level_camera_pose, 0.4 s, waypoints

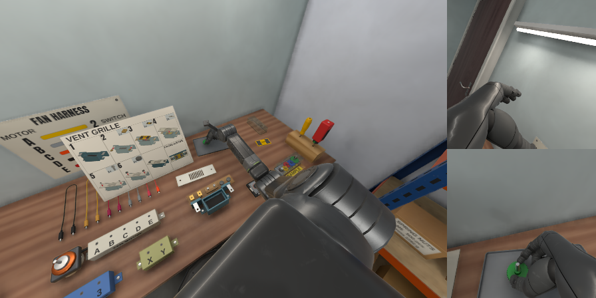R -93 606 629, -56 83 4, 8 0 100, 13, tips 16 26 125, 16 63 126, 6 44 66, -10 41 58, -21 40 53. L -508 49 49, -33 28 90, 91 33 24, 96, tips 15 12 123, 21 -106 124, 4 -106 125, -13 -107 122, -28 -104 102. Base. Head -42 47. Camera 639, 1 74 68, 100 -1 0
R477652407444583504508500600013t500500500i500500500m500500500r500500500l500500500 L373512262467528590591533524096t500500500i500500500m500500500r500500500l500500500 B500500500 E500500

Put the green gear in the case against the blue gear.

R493644395444583503506500600000t501509498i501492498m500500499r499501500l500500499
